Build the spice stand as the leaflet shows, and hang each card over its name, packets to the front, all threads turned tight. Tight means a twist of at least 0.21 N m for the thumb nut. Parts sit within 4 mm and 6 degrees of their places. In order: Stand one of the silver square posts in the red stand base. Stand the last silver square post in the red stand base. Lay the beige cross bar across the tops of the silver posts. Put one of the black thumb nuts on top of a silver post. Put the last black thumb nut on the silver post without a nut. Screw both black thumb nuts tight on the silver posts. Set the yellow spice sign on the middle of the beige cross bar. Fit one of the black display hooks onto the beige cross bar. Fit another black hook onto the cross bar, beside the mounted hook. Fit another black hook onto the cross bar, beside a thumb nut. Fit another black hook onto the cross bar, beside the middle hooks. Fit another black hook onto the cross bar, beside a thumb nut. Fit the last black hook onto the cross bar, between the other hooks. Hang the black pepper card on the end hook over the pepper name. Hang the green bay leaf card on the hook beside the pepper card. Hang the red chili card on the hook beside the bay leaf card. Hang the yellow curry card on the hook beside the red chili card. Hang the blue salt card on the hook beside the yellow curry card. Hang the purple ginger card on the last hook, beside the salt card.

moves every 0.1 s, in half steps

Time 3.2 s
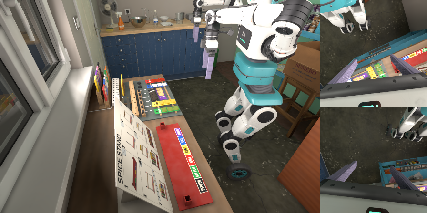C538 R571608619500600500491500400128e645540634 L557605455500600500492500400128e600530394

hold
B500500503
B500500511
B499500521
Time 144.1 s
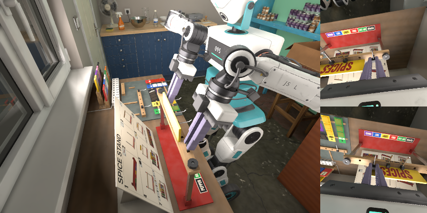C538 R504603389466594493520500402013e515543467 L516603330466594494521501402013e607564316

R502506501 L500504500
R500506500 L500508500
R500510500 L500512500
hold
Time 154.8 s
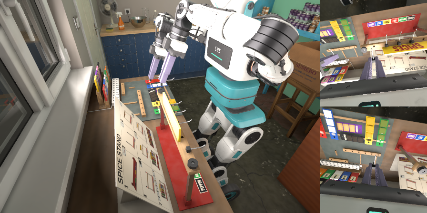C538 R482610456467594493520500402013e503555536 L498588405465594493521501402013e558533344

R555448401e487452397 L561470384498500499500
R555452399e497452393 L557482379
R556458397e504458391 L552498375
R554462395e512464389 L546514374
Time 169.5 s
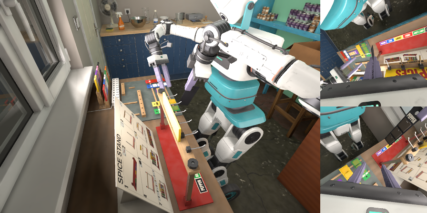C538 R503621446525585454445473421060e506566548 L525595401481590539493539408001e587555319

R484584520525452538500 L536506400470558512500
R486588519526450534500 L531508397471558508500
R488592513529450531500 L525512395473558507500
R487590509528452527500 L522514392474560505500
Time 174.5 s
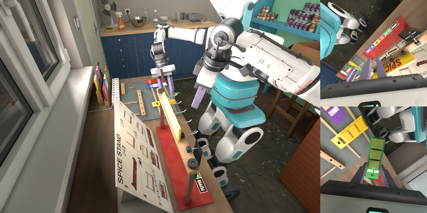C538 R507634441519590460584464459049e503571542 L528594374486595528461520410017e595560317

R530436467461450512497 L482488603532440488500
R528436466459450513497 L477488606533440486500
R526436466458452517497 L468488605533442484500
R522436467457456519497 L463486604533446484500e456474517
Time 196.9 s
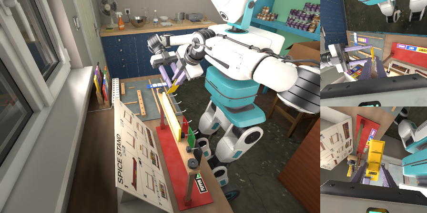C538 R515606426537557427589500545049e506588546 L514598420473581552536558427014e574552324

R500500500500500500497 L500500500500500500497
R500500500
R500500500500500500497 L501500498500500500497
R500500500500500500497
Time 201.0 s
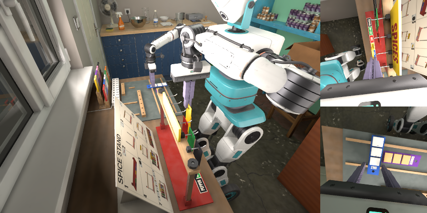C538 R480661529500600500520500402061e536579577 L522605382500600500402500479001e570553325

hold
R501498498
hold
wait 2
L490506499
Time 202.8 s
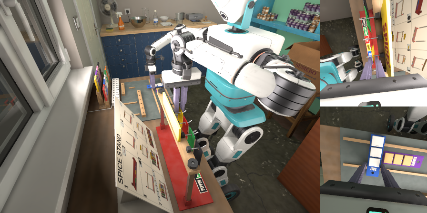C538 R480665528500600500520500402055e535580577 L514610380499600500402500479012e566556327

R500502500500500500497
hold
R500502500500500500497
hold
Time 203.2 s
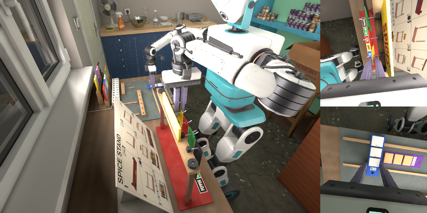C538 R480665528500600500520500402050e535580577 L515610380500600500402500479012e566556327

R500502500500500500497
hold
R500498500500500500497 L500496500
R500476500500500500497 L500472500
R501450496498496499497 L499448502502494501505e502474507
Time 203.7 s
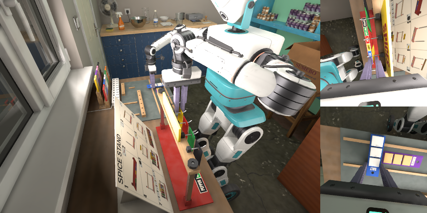C538 R480663528500600500520500402049e535580577 L514608380500600500402500479012e566555327

R506438479490482497497 L498448506508480502500e510474503
R510438457483466493497 L499460510512464503500
R512434427477452492497 L498466516516450502500
R517432403471446494497 L496468522520440503500
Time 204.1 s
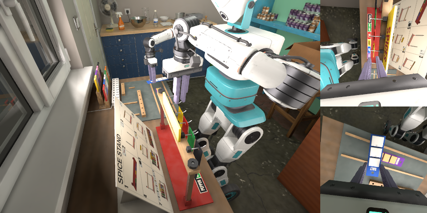C538 R482649519505599489542488410049e534578576 L514598383497600508410500456017e568551327

R521434388468444495497e464490480 L496472528522438502500
R523436382468444497497e459494474 L499476533525438501500
R524440378466446501497e457500469 L498478537526436497500
R528446377466448503497 L497482539526436495500
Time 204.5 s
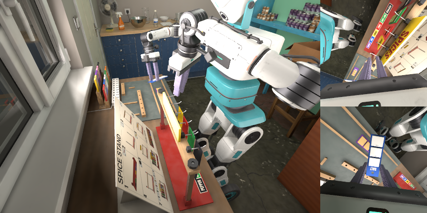C538 R487635493515594470574469440049e525577571 L514592390489597522441511420017e572550325

R530446378465450507497 L499486541529438494500e519496493
R533446376462452508497 L500488544530440490500e521496491
R536446377461454512497 L504490547530440488500
R540448380461456514497 L504492551531440486500
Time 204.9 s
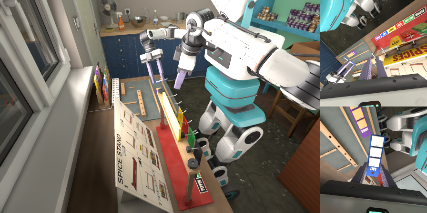C538 R493625469523586455590463476049e516579562 L514590398483593534478530407017e576550324

R544448381458456515497 L504494553533442484500
R549446385456456517497 L506498552532448484500
R554446390455458519500e472514459 L507500548527456485500
R558446398457462521500 L508500540522464488500
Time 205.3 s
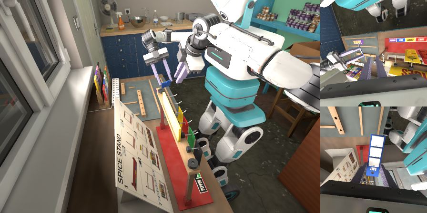C538 R505611441532571437595477523049e508582552 L515589410476585547524552418017e578550323

R554452418461470520500 L506502529517476490500
R546462438468478518500 L503502518512486493500
R532474459476484512497 L502500509505492497500
R520484474486490506497
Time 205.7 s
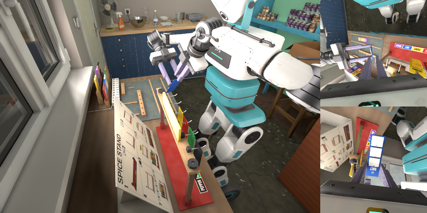C538 R515603426536559428590498543049e505586545 L516589415474582551537557427017e579551322

R510492488493496502497
R503498497498498501497
R500500500498500499497
R500500500500500500497
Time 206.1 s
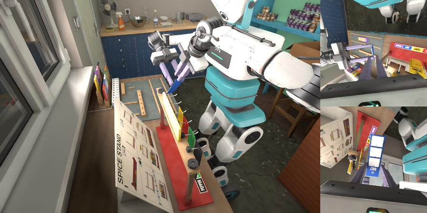C538 R516602425537557427589500545049e505587544 L516589415474582551537557427017e579551323

R500500500500500500497 L499504502
R500500500500500500497 L494520513
R499500502500500500497 L489536524e481496509
R499500502500500500497 L489538524
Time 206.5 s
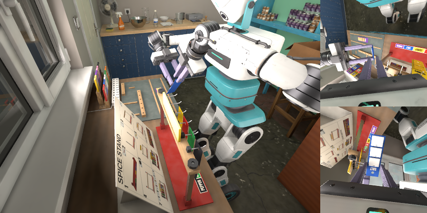C538 R516602425537557427589500546049e505587544 L515592417474582551537557427017e576551323

R500500500500500500497 L493530519498500499497
R500500500500500500497 L497516512498500499497
R500500500500500500497 L499506504
R500500500500500500497 L500502500500500500497
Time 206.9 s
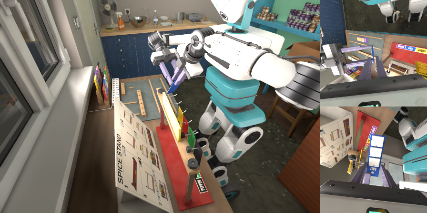C538 R516602425537557427589500546049e505587544 L514597420474583550537556426017e573550325

R500500500500500500497 L501500498502500501497
R500500500500500500497 L498498499502500501497
R500500500500500500497 L500500500500500500500
R500500500500500500497 L500500500498500499497
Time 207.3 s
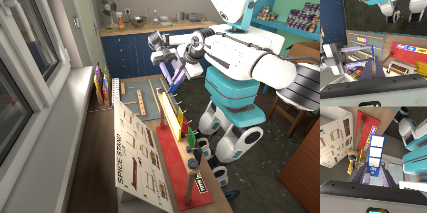C538 R516602425537557427589500546049e505587544 L514597420474582550537557427011e574551324

R500500500500500500497
R500500500500500500497 L500500500500500500497
R500500500500500500497 L500500500
hold
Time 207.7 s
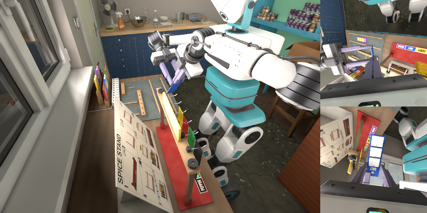C538 R516602425537557427589500545049e505587544 L514597420474582550537557427001e574550325

R500500500500500500510
R500500500502500501509
hold
hold
hold
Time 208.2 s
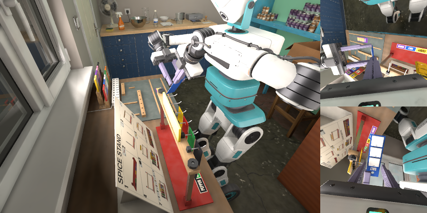C538 R516602425537557427589500545058e505587544 L514597420474582550537557427001e574551324

hold
R497498503
R490486520
R480478542
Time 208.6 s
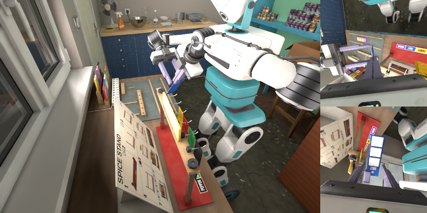C538 R515601427537558427589500545058e505586545 L514597420474583550537556426001e574550325

R472492571508502502497e524482546 L502500499495508503500
R465516594518504503497e532480555 L505500495490516506500
R466540605525504507500e536482556 L508500492485526508500
R472558608531504509500e537482552 L511502491480536511500
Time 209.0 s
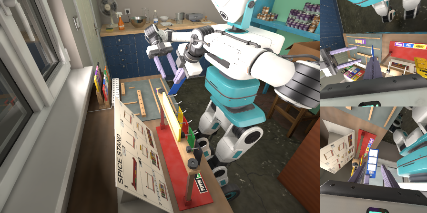C538 R509602442534564431590498543058e512583557 L514597419476584548529554421001e573550325

R475570605535506510500 L512502487475546514500
R475576603537506510500 L513502485471552515500
R478584600539508511500 L515504483469554514500
R479586598538508513500 L514504481471556515500e484486514
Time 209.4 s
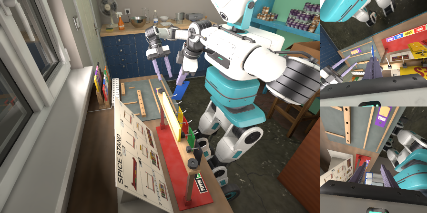C538 R503620468525584451593494537055e520581566 L518598416483591537488535407001e568548328

R480592592539508515500 L514504479471558513500e487486511
R480594588539510515500 L515504477472558511500
R479598581539510515500 L513506475473558509500
R481602574539510517500 L514508473474560505500
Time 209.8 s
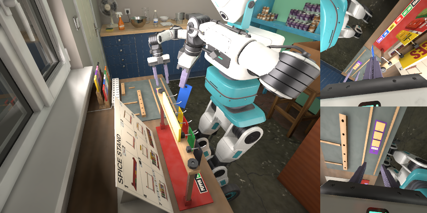C538 R499640487512596476596495529055e525582570 L521599411488596523446514417001e565546330

R482600564537510517500 L512512466476560504500
R485592552533510515500 L507516460477560502500
R489572530522506510500 L500520456478558498500e491506504
R494550513511502505500 L492522456480556497500e488506507
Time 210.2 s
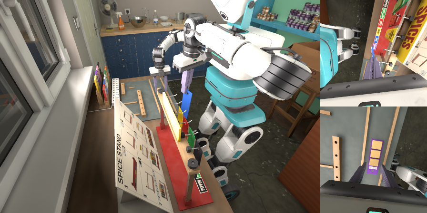C538 R496658498502600497597499522055e524586568 L522602404494599512418502443001e563548331

R496524505 L487518465485548496500e486508506
R500506500 L488512478487538496500e483504510
L493506490490526497500
L495502495494516498500
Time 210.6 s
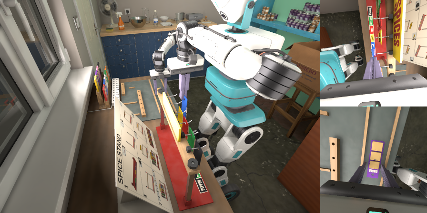C538 R495663499501600500598499522055e524588568 L520605397499600502404500473001e559549333

L497500497498508499500
hold
R500500500
L500500500
L498500499
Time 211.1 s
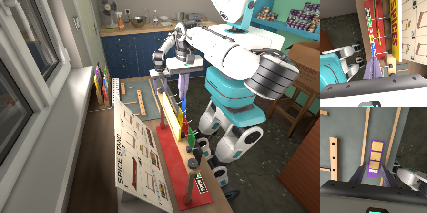C538 R495663499500600500598500522055e524587568 L519605397500600501402500479001e559549333

L488506497
L481514495498502499500
L477516494
R500502500 L476514495
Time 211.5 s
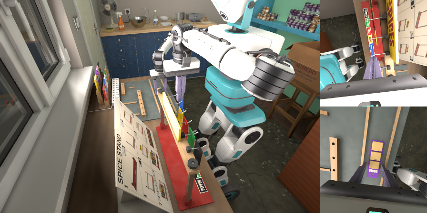C538 R495663499501600500598499522055e524587568 L516607396501600500402500479001e557551334

R501508502 L476510495
R503514505499500502500 L479508494
R503518505 L487508496
R501518502500502500497 L494508498499500502511
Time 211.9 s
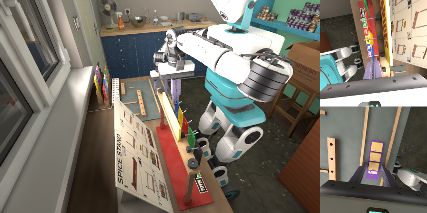C538 R496666500500600500598500522055e525588568 L512610395500600500402500479001e556552335

R500512500500502500497 L498506499
R500504500500500500500
R500504500500500500497 L500502500
hold
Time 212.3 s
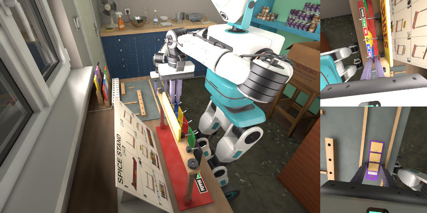C538 R496667500500600500598500521050e525588568 L511610395500600500402500479012e556552335

R500504500500500500497
hold
R500504500500500500497
R500498500500500500497 L499494502
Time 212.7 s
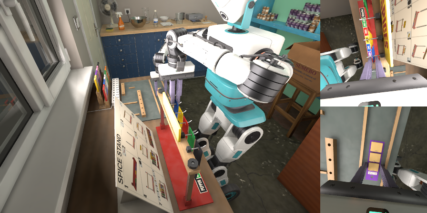C538 R496667500500600500598500521049e525588568 L511610395500600500402500479012e556552335

R500476500500500500497 L499472502
R501448496498498499497 L499448502502496501505
R507432481487496494497e506472510 L503450505508480502500e515474498
R515426461475492487497e509472513 L506462510512462503500
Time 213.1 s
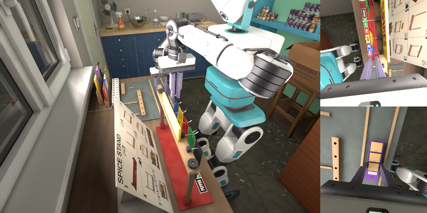C538 R496659499501600498598500522049e525585569 L511603395499600501403499476012e557549335

R524418428463490483497e503482505 L506472514515450504500
R534414401455488481497e493488496 L505474518522442504500
R536414387455488481497 L505478520524438503500
R535418383457488482497 L506482522525436499500
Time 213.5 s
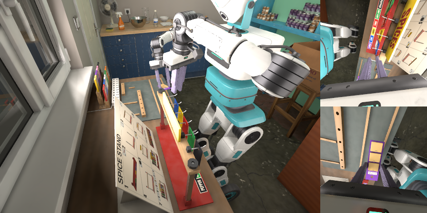C538 R503639479516593467595495532049e524582569 L513596399492599515423504436017e563547332

R533420381457490484497 L506484524526436497500
R532422380459490484497 L505486526526438495500
R530422380460492487497 L505486526529438492500e530500483
R527424381461492489497 L506488524530438490500e532498484
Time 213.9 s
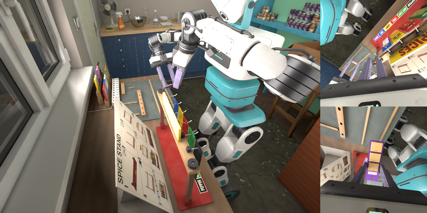C538 R510622452529577443591496540049e515585560 L514593405485595529461522410017e569548328

R526426387465494490497 L507490527530440488500
R521432396469496491497 L505490526531442486500
R514450419475496493497e473510455 L503490526532444484500
R507468446483498495497 L506490524532446482500
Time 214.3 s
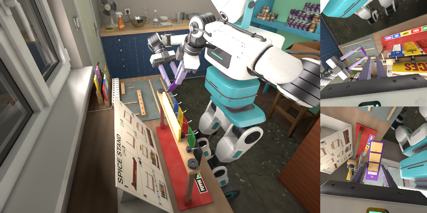C538 R514608430536560429589499545049e507588548 L515591410479588542506544410017e575549325

R503484474 L504492522527454485500
L501494517522464488500
R499500502500500500497 L501496513515476492500
L502498507510486494500
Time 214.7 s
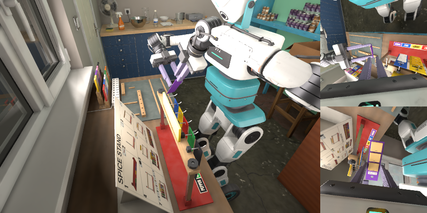C538 R515605427537557427589500545049e506588546 L516589414474583550534556425017e578550323

L501498502505494497500
hold
hold
hold
R500500500500500500497
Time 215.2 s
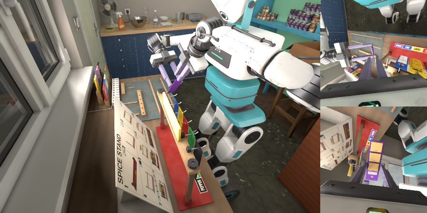C538 R515606427537557427589500545049e506588546 L516589415474582551537557427017e579551322

R500500500500500500497 L499504504
R500500500500500500497 L494520513
R500500500500500500497 L492536523499500498500e481494509
R500500500500500500497 L491538524
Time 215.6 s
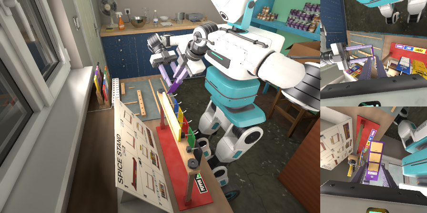C538 R515606427537557427589500545049e506589546 L515594418475583550538556427017e576550323

R500500500500500500497 L490530520498500499497
R500500500500500500497 L495518511500500500497
R500500500500500500497 L499506504
hold
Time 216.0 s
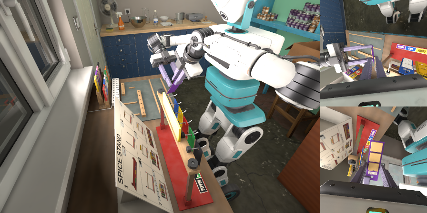C538 R515606427537557427589500545049e506589546 L514597420475583550538556427014e573550325

L500500500500500500497
R500500500500500500497
R500500500500500500497 L500500500500500500497
R500500500500500500497
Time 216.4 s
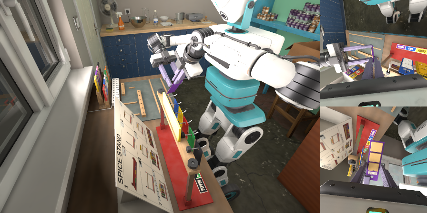C538 R515606427537557427589500545049e506589546 L513597420475583550538556427007e573550325

R500500500500500500497 L500500500500500500497
R500500500500500500497
R500500500500500500510
R500500500500500500509
hold
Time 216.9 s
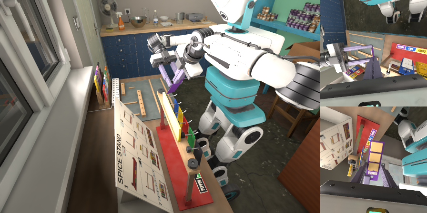C538 R515606427537557427589500545049e506589547 L513597420475582550538557427001e573550325

hold
hold
hold
R499498504
R491486518
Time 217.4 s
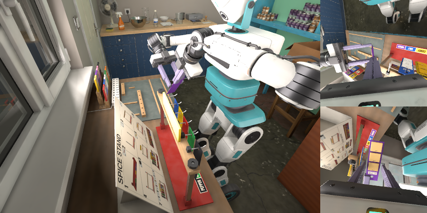C538 R515606427537557427589500545058e507589547 L513597420475583550538556427001e573550325

R481474538 L500500500498502501500
R471468567 L501500498495508503500
R467470588 L501502498490516506500
R470478591 L501506496485526510500
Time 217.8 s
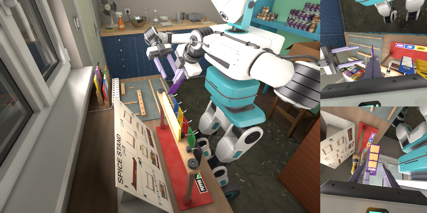C538 R509599441537557427589500545058e512586555 L514598420476584549532554422001e572550325

R479486581e540486551 L502508494480534513500
R487492561e530486535 L502508492475544516500
R493496540e517492519 L503508490470552517500
R497498518e508498508 L503510490469554514500
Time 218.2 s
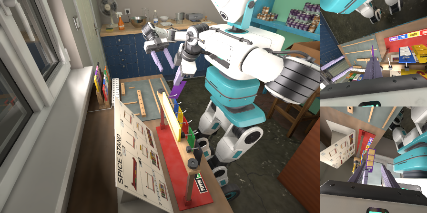C538 R506597455537557427589500545058e519584564 L514600418480590540498540408001e567548328

Re501496502 L503510490471556513500
L503510488472558511500
L503510488473558509500
L503508490473558507500e473488523
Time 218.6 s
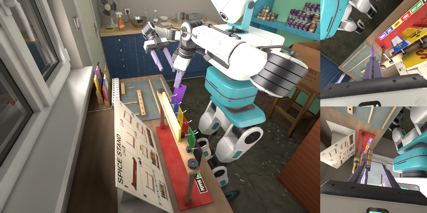C538 R506597455537557427589500545058e519584564 L515602416487595527456519412001e561547333

L505510491476560506500e475488524
L505508489476560504500
L503510488477560502500
L503508490480560498500
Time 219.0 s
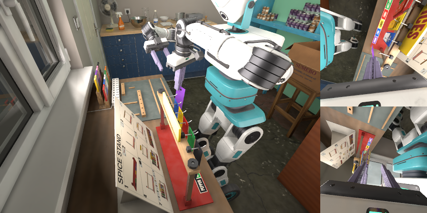C538 R506597455537557427589500545058e519583564 L516604414494599513421503439001e555545338

L503508490480556497500
L502506492484548498500
L502504494488538499500
L501502496492526498500e493494510
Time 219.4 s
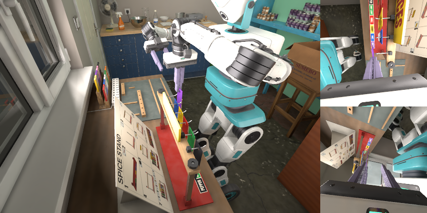C538 R506597455537557427589500545058e519583564 L516605412499600503404500471001e550546343

L501502496494516498500
hold
hold
L490508497500500500500
